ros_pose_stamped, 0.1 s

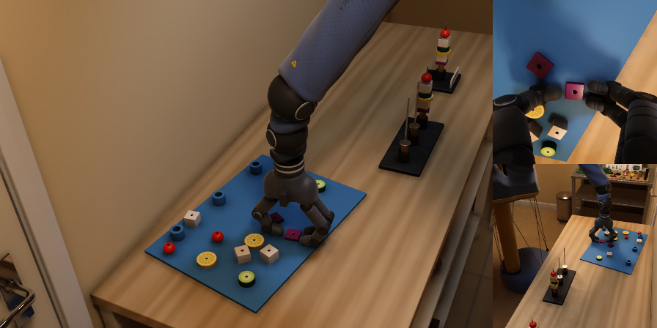R 431 -782 10, -1 0 -100, -90 43 1, 38, tips 0 -31 158, 15 29 160, -15 29 160. Base. Camera 545 177 897, -3 -81 -58, -99 9 -8
pose: {position: {x: 0.4312, y: -0.7820, z: 0.0102}, orientation: {x: 0.533, y: -0.846, z: -0.002, w: 0.002}}
gripper: {position: 0.0379}
thumb: {thumb_x: 0.0000, thumb_y: -0.0311, thumb_z: 0.1585}
index: {index_x: 0.0152, index_y: 0.0293, index_z: 0.1599}
middle: {middle_x: -0.0152, middle_y: 0.0293, middle_z: 0.1598}
base: {forward: 0.0000, left: 0.0000, turn_left: 0.000}

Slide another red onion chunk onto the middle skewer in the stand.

pose: {position: {x: 0.4314, y: -0.7818, z: 0.0084}, orientation: {x: 0.533, y: -0.846, z: -0.002, w: 0.001}}
gripper: {position: 0.0271}
thumb: {thumb_x: 0.0000, thumb_y: -0.0241, thumb_z: 0.1585}
index: {index_x: 0.0152, index_y: 0.0243, index_z: 0.1599}
middle: {middle_x: -0.0152, middle_y: 0.0242, middle_z: 0.1598}
base: {forward: 0.0000, left: -0.0001, turn_left: 0.000}
